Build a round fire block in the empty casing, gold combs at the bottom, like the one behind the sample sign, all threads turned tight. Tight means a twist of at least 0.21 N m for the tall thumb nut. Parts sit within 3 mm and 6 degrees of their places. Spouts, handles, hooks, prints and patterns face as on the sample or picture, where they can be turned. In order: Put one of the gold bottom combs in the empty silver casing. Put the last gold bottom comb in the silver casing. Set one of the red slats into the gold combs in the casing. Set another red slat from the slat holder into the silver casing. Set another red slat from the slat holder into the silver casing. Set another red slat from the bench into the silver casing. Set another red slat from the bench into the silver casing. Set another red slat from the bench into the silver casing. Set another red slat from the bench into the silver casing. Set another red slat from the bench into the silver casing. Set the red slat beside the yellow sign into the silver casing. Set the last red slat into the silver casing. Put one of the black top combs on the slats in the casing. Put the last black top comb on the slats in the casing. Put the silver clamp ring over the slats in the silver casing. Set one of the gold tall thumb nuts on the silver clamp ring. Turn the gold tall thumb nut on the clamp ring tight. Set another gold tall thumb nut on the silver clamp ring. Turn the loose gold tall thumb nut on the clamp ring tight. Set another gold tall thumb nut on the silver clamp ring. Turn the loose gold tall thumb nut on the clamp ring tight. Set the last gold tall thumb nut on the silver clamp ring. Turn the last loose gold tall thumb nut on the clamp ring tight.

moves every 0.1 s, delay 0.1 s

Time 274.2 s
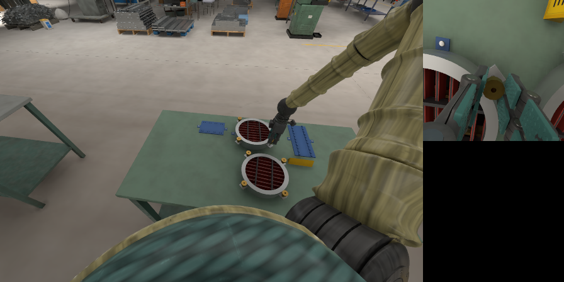C550 R588674401500600500476500403025e613511347

hold
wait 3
R499498499
hold
hold
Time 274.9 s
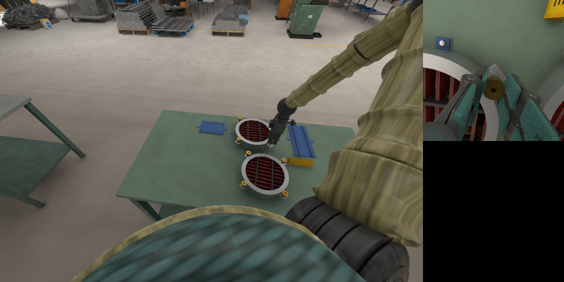C550 R587673400500600500476500403025e613511347

hold
R499500500
R499502500
R499503500
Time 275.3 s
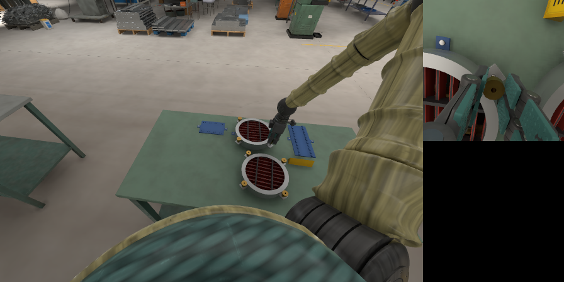C550 R587674401500600500476500403025e613511347

R499503500
R500503500
R500504500e504505501
R499504500e503505501
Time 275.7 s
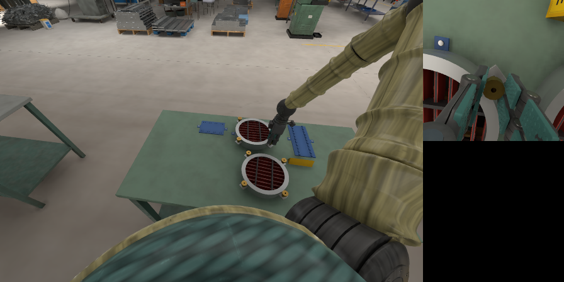C550 R588675401500600500476500403025e613513348

R500499499e498499500
Re499499500
hold
hold
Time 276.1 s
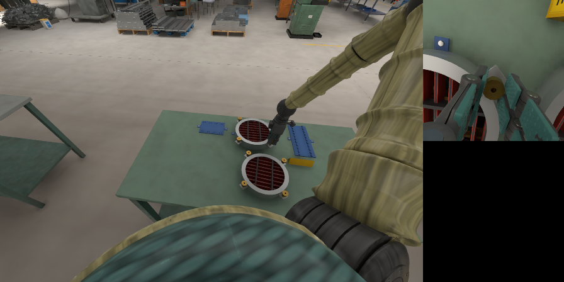C550 R588675401500600500476500403025e613512348

hold
R499499500
hold
R499500499
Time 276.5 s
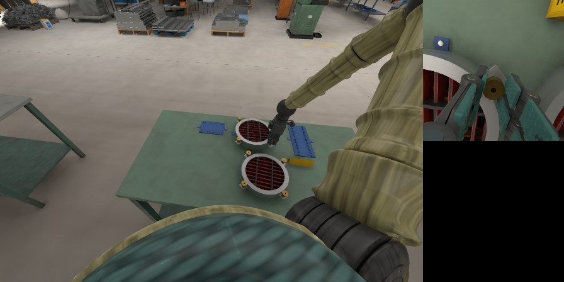C550 R588676401500600500476500403025e613513348

hold
hold
R499500499
R499501499
